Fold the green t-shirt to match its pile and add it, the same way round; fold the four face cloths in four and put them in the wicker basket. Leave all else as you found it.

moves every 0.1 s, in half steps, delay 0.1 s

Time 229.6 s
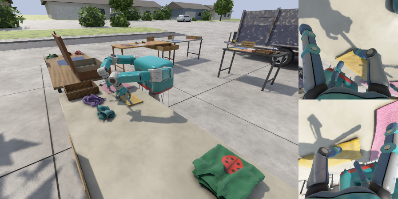C529 R420639552532591524543463582045t500471623i596500608m500529623r404500609e407582611 L454634495528594520423535447037t500525623i594500610m500475623r404500608e510579483

R531498494486468504500 L528480492490500515500
R531498494485468506500 L528482492490500515500
R532498493485468506500 L531484492490500515500
R533498491486468504500 L532484496491500514500
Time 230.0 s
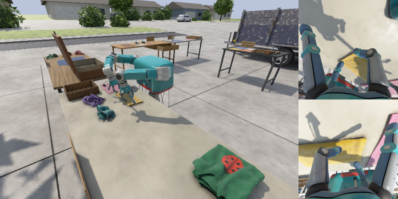C529 R426639551523595521522474594045t500471623i596500608m500529623r404500609e408578611 L460630493517598512419521445037t500525623i594500610m500475623r404500608e521575480

R535500490486468504500 L528486498491500511500
R535500493486468504500 L523490498492500509500
R535502493485468506500 L517494499494500508500
R536502491485468506500 L513494500
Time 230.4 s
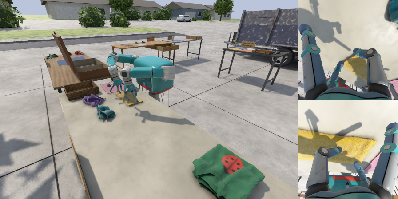C529 R433640549515598516499484599045t500471623i596500608m500529623r404500609e410576610 L465628492509599506418511444037t500525623i594500610m500475623r404500608e531573479

R536502491486466504500 L507496501499500502500
R535502493486466504500 L503496500
R535504493486468504500
R535506493488468505500
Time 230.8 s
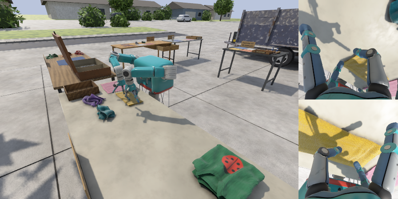C529 R440641546509599508474494596045t500471623i596500608m500529623r404500609e411575609 L466628492508600505418509444037t500525623i594500610m500475623r404500608e534573479

R533510491489468507500
R532518493491470508500
R528524495494474508500
R521526497495478506500
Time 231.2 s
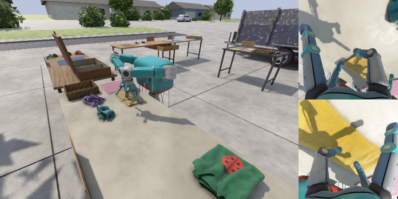C529 R447645544502600502452499588045t500471623i596500608m500529623r404500609e414575607 L466628492508600505418509444037t500525623i594500610m500475623r404500608e534573479

R513526497497484503500 L502498501
R508526499499492502500
R506522500499498502500
R502516501
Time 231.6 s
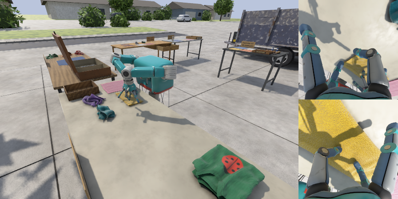C529 R450651544500600500443500582045t500471623i596500608m500529623r404500609e416578604 L466628492508600505418509444037t500525623i594500610m500475623r404500608e534573479

R502508501
R502502501
hold
hold
hold
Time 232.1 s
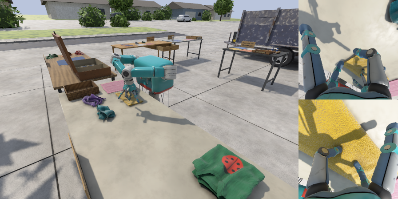C529 R450653544500600500443500582045t500471623i596500608m500529623r404500609e416579604 L466628492508600505418509444037t500525623i594500610m500475623r404500608e534573479

R502502501
R502508501
hold
R502502501
Rm500501501
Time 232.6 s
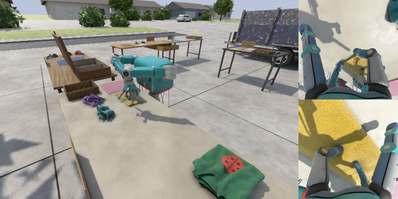C529 R450654544500600500444500583045t500471623i596500608m500529623r404500609e416580604 L466628492508600505418509444037t500525623i594500610m500475623r404500608e534573479

hold
Rt500504500m500497501
Rt500505500m500496500
R502504501m500495500
Rt500505500m500495500
Rt500505500m500495500
Rm500495500
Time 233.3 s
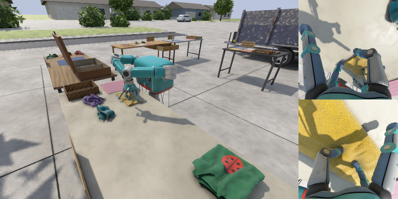C529 R450654544500600500444500583037t500476623i596500608m500526623r404500609e416580604 L466628492508600505418509444037t500525623i594500610m500475623r404500608e534573479

Rt500505500m500495500
Rt500505500m500496500
Rm500496500
Rt500504500m500496500
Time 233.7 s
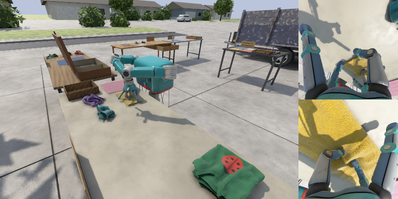C529 R450654543500600500444500583026t500481623i596500608m500521623r404500609e416580604 L466628492508600505418509444037t500525623i594500610m500475623r404500608e534573479

Rt500504500m500496500
Rt500504500m500496500
Rt500504500
Rt500504500m500496500
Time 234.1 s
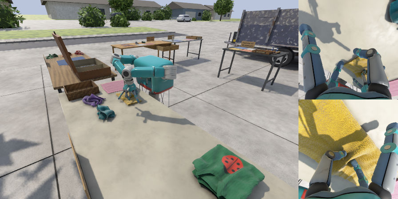C529 R450654543500600500444500583018t500486623i596500608m500517623r404500609e416580604 L466628492508600505418509444037t500525623i594500610m500475623r404500608e534573479

Rt500505500m500496500
Rt500502500m500496500
Rt500500499m500495500
Rt500505497m500493497
Rt500512494i497500503m500484492r503500502
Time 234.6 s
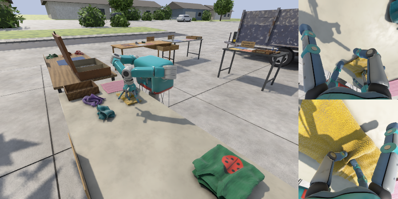C529 R450654544500600500444500583014t500488623i596500608m500515624r404500609e416580604 L466628492508600505418509444037t500525623i594500610m500475623r404500608e534573479

Rt500518490i495500504m500477485r505500504
Rt500517490i495500504m500478486r505500504
Ri495500504r505500504
Ri495500504r505500504
